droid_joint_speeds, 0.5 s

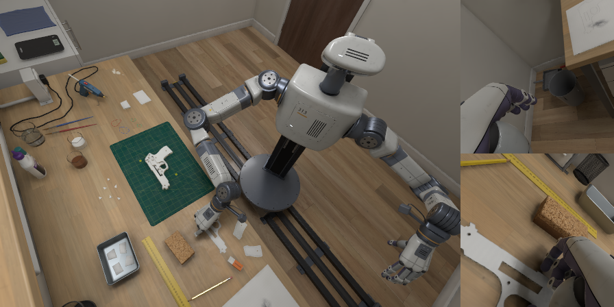R joints 68 35 -82 94 -145 79 -98, 629 -164 -4, 0 0 -100, 94 -33 0, 29, tips 16 16 107, 16 77 107, 6 44 74, -10 41 66, -22 39 59. L joints 1 69 27 121 70 -90 20, 444 439 190, 0 0 -100, -100 0 0, 96, tips 15 12 123, 21 -106 124, 4 -106 125, -13 -107 122, -28 -104 102. Torso joints 571. Base. Camera 838 -64 948, -51 -17 -84, -49 87 12

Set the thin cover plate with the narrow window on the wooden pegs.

[0.00, 0.00, 0.00, 0.00, 0.00, 0.00, 0.00, 0.78, 0.000, 0.006, -0.001, 0.001, -0.010, 0.000, 0.000, 0.000, 0.000, 0.000, 0.000, 0.000, 0.000, 0.000, 0.000, 0.00, 0.00, 0.00, 0.00, 0.00, 0.00, 0.00, 0.00, 0.000, 0.000, 0.000, 0.000, 0.000, 0.000, 0.000, 0.000, 0.000, 0.000, 0.000, 0.000, 0.000, 0.000, 0.000, 0.000, 0.000, 0.000, 0.000]
